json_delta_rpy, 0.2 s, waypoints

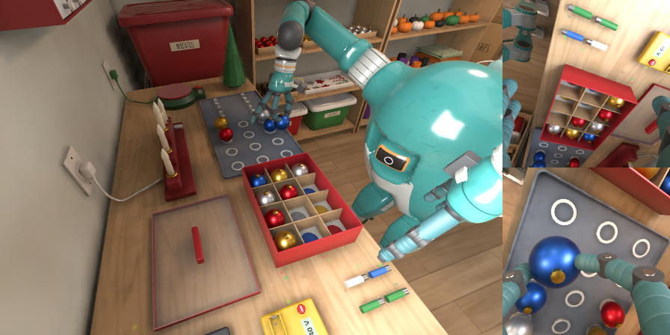R 397 -232 129, 19 14 -97, 85 47 23, 95, tips 0 -61 145, 12 -2 138, -12 105 127. L 369 251 221, 9 -24 -97, 95 33 1, 126, tips 0 75 145, 12 -74 147, -12 -74 147. Base. Camera 655 364 534, -20 -70 -69, -95 30 -4

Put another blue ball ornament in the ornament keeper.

{"right": {"position": {"x": 3.2, "y": 52.5, "z": 5.5}, "rotation": {"roll": 0.4, "pitch": -0.1, "yaw": -0.8}, "grip": 0.63, "thumb": {"thumb_x": 0.0, "thumb_y": 7.9, "thumb_z": 1.0}, "index": {"index_x": 0.0, "index_y": -5.4, "index_z": -3.3}, "middle": {"middle_x": 0.0, "middle_y": -0.3, "middle_z": 0.3}}, "left": {"position": {"x": 0.8, "y": 0.6, "z": 0.3}, "rotation": {"roll": -0.1, "pitch": -0.1, "yaw": -0.4}}, "base": {"forward": 0.0, "left": -0.2, "turn_left": 0.0}}
